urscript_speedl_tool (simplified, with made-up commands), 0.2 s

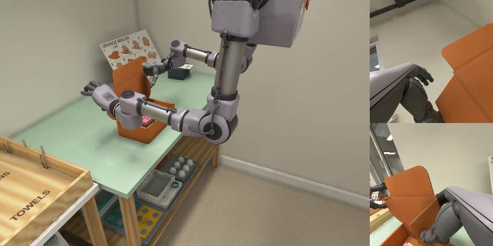R -198 513 1164, -32 56 -76, -95 -19 26, 47, tips 14 12 124, 23 74 126, 5 73 126, -13 74 122, -34 74 109. L -345 477 942, -64 50 59, 40 86 -30, 75, tips 15 -2 124, 25 -91 125, 5 -92 125, -15 -92 122, -37 -90 109. Base. Camera 1430, 0 53 84, 100 1 0

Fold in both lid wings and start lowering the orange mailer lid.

right: speedl(in_tool([0.011, 0.006, 0.023, -0.01, 0.01, -0.04]), a=5)
right: rq_move(145)
right: set_thumb([0.000, 0.000, 0.000])
right: set_index([-0.001, -0.021, 0.000])
right: set_middle([0.000, -0.019, 0.000])
right: set_ring([0.004, -0.024, 0.000])
right: set_little([0.005, -0.023, 0.000])
left: speedl(in_tool([0.000, 0.000, 0.000, 0.00, 0.00, 0.00]), a=5)
left: rq_move(56)
left: set_thumb([0.000, 0.000, 0.000])
left: set_index([0.000, 0.000, 0.000])
left: set_middle([0.000, 0.000, 0.000])
left: set_ring([0.000, 0.000, 0.000])
left: set_little([0.000, 0.000, 0.000])
set_base([0.000, 0.000, 0.00])
